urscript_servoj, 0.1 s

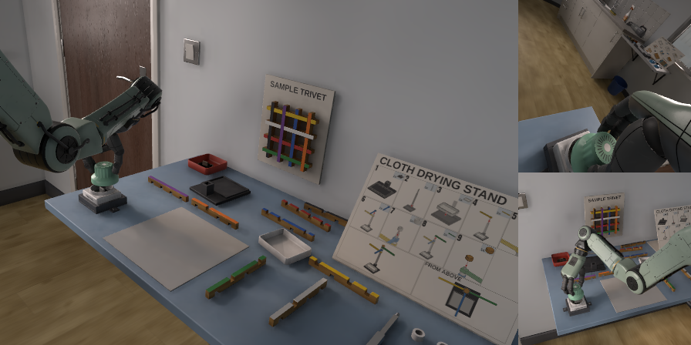R joints -18 28 76 38 -109 -93, 537 273 914, 1 0 -100, -54 84 0, 45, tips 20 23 149, 31 87 150, 7 88 150, -13 50 68. Torso joints 723. Base. Camera -64 -728 1421, 74 54 -40, 62 -78 9
servoj([-0.3208, 0.4930, 1.3238, 0.6660, -1.9070, -1.6304])
rq_move(155)
set_thumb([0.020, 0.023, 0.149])
set_index([0.031, 0.087, 0.150])
set_middle([0.007, 0.088, 0.150])
set_ring([-0.013, 0.050, 0.068])
set_torso([0.723])
set_base([0.000, 0.000, 0.0000])

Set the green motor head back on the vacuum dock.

servoj([-0.3373, 0.4917, 1.3214, 0.6647, -1.9406, -1.6613])
rq_move(187)
set_thumb([0.023, 0.057, 0.140])
set_index([0.029, 0.071, 0.146])
set_middle([0.007, 0.071, 0.145])
set_ring([-0.013, 0.051, 0.068])
